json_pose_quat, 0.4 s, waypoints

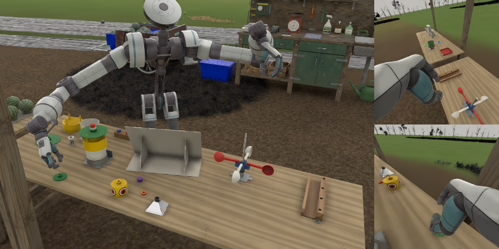R 638 -702 89, 11 48 -87, 97 -23 0, 18, tips 24 31 133, 26 85 135, 8 54 93. L 744 428 548, 26 -27 -93, -70 -71 1, 28, tips 21 -33 153, 30 -82 154, 6 -83 154. Base. Camera 2249 -465 1085, -86 25 -45, 28 96 1
{"right": {"position": [0.638, -0.702, 0.089], "rotation": [0.157, -0.759, -0.600, -0.198], "gripper": 0.018, "thumb": [0.024, 0.031, 0.133], "index": [0.026, 0.085, 0.135], "middle": [0.008, 0.054, 0.093]}, "left": {"position": [0.744, 0.428, 0.548], "rotation": [0.077, 0.909, -0.372, 0.174], "gripper": 0.028, "thumb": [0.021, -0.033, 0.153], "index": [0.030, -0.082, 0.154], "middle": [0.006, -0.083, 0.154]}, "base": [0.000, 0.000, 0.000]}

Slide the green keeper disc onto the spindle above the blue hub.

{"right": {"position": [0.630, -0.707, 0.035], "rotation": [0.161, -0.745, -0.617, -0.196], "index": [0.026, 0.085, 0.136], "middle": [0.008, 0.054, 0.094]}, "left": {"thumb": [0.021, -0.034, 0.153]}}
